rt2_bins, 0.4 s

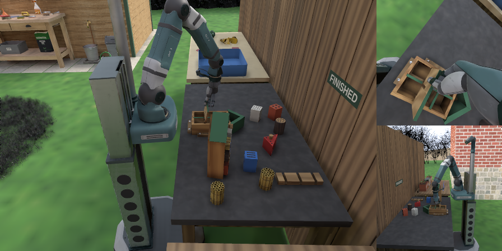R 342 214 954, -21 -59 -78, 24 75 -62, 0, tips 42 53 117, 22 47 121, 5 48 120. Base. Camera 141 -942 1599, 6 83 -55, 100 -9 -3

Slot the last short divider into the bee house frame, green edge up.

0 128 128 126 132 123 122 255 128 128 128 128 128 128 128 128 128 128 128 128
